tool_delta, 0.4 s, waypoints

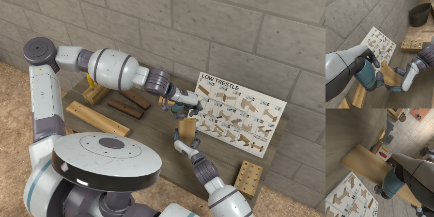R 71 1095 783, 23 1 97, -97 1 23, 25, tips 22 28 150, 30 80 151, 6 66 151. L 60 955 750, -1 100 0, -95 -1 -30, 5, tips 25 -40 132, 27 -78 135, 9 -54 93. Base. Camera 1222, -3 77 64, 100 4 0

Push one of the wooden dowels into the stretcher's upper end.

R500501501500500499485t503543487i500485497m500492497 L497500477501500500510t499510507i500500500m500500500 B500500500
